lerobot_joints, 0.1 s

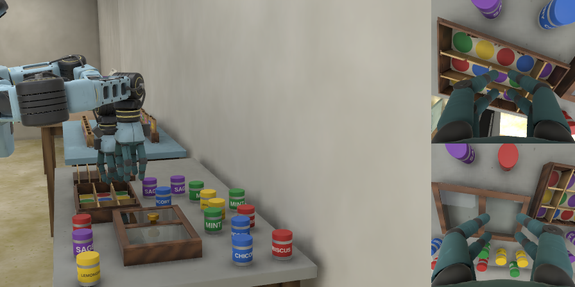R joints 113 77 -108 126 96 -90 -42, 381 -291 160, 0 0 -100, 0 100 0, 41, tips 19 -29 131, 19 29 131, -19 29 131, -19 -29 131. L joints 100 7 -106 97 -82 75 7, 389 -47 91, 1 1 -100, 17 -99 -1, 13, tips 19 15 131, 19 -15 131, -19 -15 131, -19 15 131. Torso joints 683. Base. Camera 25 -1636 502, 39 90 -19, 91 -40 -1
{"right_j1.pos": 112.8, "right_j2.pos": 77.2, "right_j3.pos": -108.4, "right_j4.pos": 125.9, "right_j5.pos": 96.2, "right_j6.pos": -90.0, "right_j7.pos": -42.1, "right_grip.pos": 37, "right_thumb_x.pos": 18.6, "right_thumb_y.pos": -28.9, "right_thumb_z.pos": 131.1, "right_index_x.pos": 18.6, "right_index_y.pos": 28.8, "right_index_z.pos": 131.1, "right_middle_x.pos": -18.6, "right_middle_y.pos": 28.8, "right_middle_z.pos": 131.1, "right_ring_x.pos": -18.6, "right_ring_y.pos": -28.8, "right_ring_z.pos": 131.1, "left_j1.pos": 99.8, "left_j2.pos": 7.0, "left_j3.pos": -106.2, "left_j4.pos": 96.7, "left_j5.pos": -82.4, "left_j6.pos": 74.8, "left_j7.pos": 7.0, "left_grip.pos": 12, "left_thumb_x.pos": 18.6, "left_thumb_y.pos": 14.9, "left_thumb_z.pos": 131.0, "left_index_x.pos": 18.6, "left_index_y.pos": -14.8, "left_index_z.pos": 130.8, "left_middle_x.pos": -18.6, "left_middle_y.pos": -15.1, "left_middle_z.pos": 131.3, "left_ring_x.pos": -18.6, "left_ring_y.pos": 14.8, "left_ring_z.pos": 130.8, "t1.pos": 683.2, "forward.pos": 0.0, "left.pos": 0.0, "turn_left.pos": 0.0}

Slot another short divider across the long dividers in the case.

{"right_j1.pos": 112.9, "right_j2.pos": 77.1, "right_j3.pos": -108.3, "right_j4.pos": 125.9, "right_j5.pos": 96.3, "right_j6.pos": -90.2, "right_j7.pos": -42.1, "right_grip.pos": 37, "right_thumb_x.pos": 18.6, "right_thumb_y.pos": -29.1, "right_thumb_z.pos": 131.1, "right_index_x.pos": 18.6, "right_index_y.pos": 28.8, "right_index_z.pos": 131.4, "right_middle_x.pos": -18.6, "right_middle_y.pos": 28.8, "right_middle_z.pos": 131.4, "right_ring_x.pos": -18.6, "right_ring_y.pos": -28.8, "right_ring_z.pos": 131.4, "left_j1.pos": 102.6, "left_j2.pos": 20.3, "left_j3.pos": -109.2, "left_j4.pos": 107.0, "left_j5.pos": -83.1, "left_j6.pos": 73.5, "left_j7.pos": 16.9, "left_grip.pos": 13, "left_thumb_x.pos": 18.6, "left_thumb_y.pos": 14.8, "left_thumb_z.pos": 131.1, "left_index_x.pos": 18.6, "left_index_y.pos": -14.9, "left_index_z.pos": 130.8, "left_middle_x.pos": -18.6, "left_middle_y.pos": -14.9, "left_middle_z.pos": 131.4, "left_ring_x.pos": -18.6, "left_ring_y.pos": 15.4, "left_ring_z.pos": 130.7, "t1.pos": 682.1, "forward.pos": 0.0, "left.pos": -0.1, "turn_left.pos": 0.0}
